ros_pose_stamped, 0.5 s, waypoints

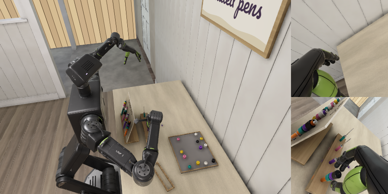R 358 -82 137, 0 0 -100, 2 100 0, 29, tips 15 25 125, 24 69 126, 6 68 125, -10 40 59, -22 40 55. L 339 432 347, 0 0 -100, -99 -10 0, 96, tips 15 12 123, 21 -106 124, 4 -106 125, -13 -107 122, -28 -104 102. Base. Camera 205 -893 1035, 13 78 -62, 98 -20 -5
right_pose: {position: {x: 0.3577, y: -0.0823, z: 0.1373}, orientation: {x: 0.008, y: 1.000, z: 0.001, w: 0.001}}
right_gripper: {position: 0.0288}
right_thumb: {thumb_x: 0.0148, thumb_y: 0.0246, thumb_z: 0.1246}
right_index: {index_x: 0.0241, index_y: 0.0687, index_z: 0.1256}
right_middle: {middle_x: 0.0062, middle_y: 0.0682, middle_z: 0.1251}
right_ring: {ring_x: -0.0098, ring_y: 0.0399, ring_z: 0.0595}
right_little: {little_x: -0.0220, little_y: 0.0404, little_z: 0.0545}
left_pose: {position: {x: 0.3387, y: 0.4321, z: 0.3473}, orientation: {x: -0.742, y: 0.670, z: -0.001, w: 0.000}}
left_gripper: {position: 0.0960}
left_thumb: {thumb_x: 0.0150, thumb_y: 0.0120, thumb_z: 0.1231}
left_index: {index_x: 0.0211, index_y: -0.1057, index_z: 0.1242}
left_middle: {middle_x: 0.0040, middle_y: -0.1062, middle_z: 0.1253}
left_ring: {ring_x: -0.0125, ring_y: -0.1069, ring_z: 0.1215}
left_little: {little_x: -0.0281, little_y: -0.1044, little_z: 0.1022}
base: {forward: 0.0000, left: 0.0000, turn_left: 0.000}

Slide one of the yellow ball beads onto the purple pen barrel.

right_pose: {position: {x: 0.3607, y: -0.0838, z: 0.1617}, orientation: {x: 0.008, y: 1.000, z: 0.002, w: 0.001}}
right_gripper: {position: 0.0292}
right_thumb: {thumb_x: 0.0149, thumb_y: 0.0248, thumb_z: 0.1245}
right_index: {index_x: 0.0241, index_y: 0.0692, index_z: 0.1257}
right_middle: {middle_x: 0.0062, middle_y: 0.0685, middle_z: 0.1252}
right_ring: {ring_x: -0.0098, ring_y: 0.0399, ring_z: 0.0639}
right_little: {little_x: -0.0213, little_y: 0.0386, little_z: 0.0590}
left_pose: {position: {x: 0.3388, y: 0.4321, z: 0.3473}, orientation: {x: -0.742, y: 0.670, z: -0.001, w: 0.001}}
left_thumb: {thumb_x: 0.0150, thumb_y: 0.0119, thumb_z: 0.1231}
